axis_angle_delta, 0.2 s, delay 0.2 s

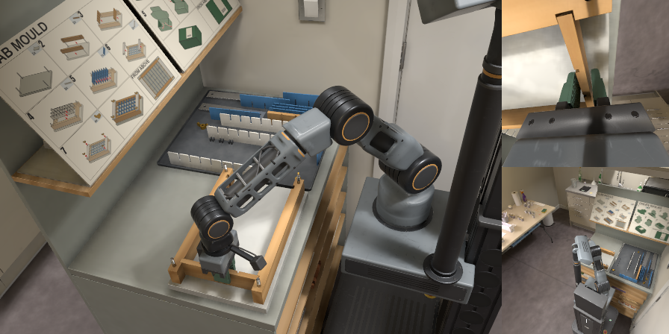R 405 391 66, 0 0 -100, -5 100 0, 22. Base. Camera 18 934 968, 34 -66 -67, -92 -37 -10

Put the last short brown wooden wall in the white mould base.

position: 0.2 -3.2 5.3; rotation: 0.01 -0.01 -1.00 9.2; gripper: 1.7
